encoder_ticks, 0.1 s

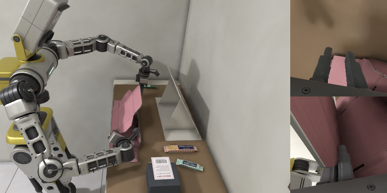R joints 25 33 -27 82 113 -85 132, 412 -107 59, -20 94 -28, 81 0 -59, 3. L joints 95 30 -112 59 -73 82 26, 551 248 81, -12 0 -99, -1 -100 0, 24. Torso joints 467. Base. Camera 432 -978 808, 10 85 -52, 99 -9 6
2336,2425,1740,2981,3334,1076,3548,3,3125,2390,776,2721,1214,2980,2339,24,467,0,0,2048

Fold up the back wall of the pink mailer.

2356,2409,1724,2927,3351,1053,3600,0,3125,2390,776,2721,1214,2980,2339,24,467,0,0,2048
